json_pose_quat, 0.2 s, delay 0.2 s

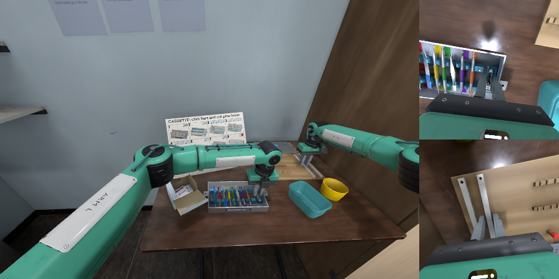R 727 -551 795, 0 0 -100, 1 100 0, 20. L 539 -226 801, 1 0 -100, -3 -100 0, 13. Base. Camera 146 -7 1299, 86 -3 -50, -4 -100 0
{"right": {"position": [0.727, -0.551, 0.795], "rotation": [0.001, 0.005, 1.000, 0.000], "gripper": 0.020}, "left": {"position": [0.539, -0.226, 0.801], "rotation": [0.000, 1.000, -0.013, 0.003], "gripper": 0.013}, "base": [0.000, 0.000, 0.000]}

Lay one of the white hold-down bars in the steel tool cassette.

{"right": {"position": [0.728, -0.550, 0.793], "gripper": 0.000}, "left": {"position": [0.539, -0.226, 0.800], "rotation": [0.000, 1.000, -0.013, 0.002]}}
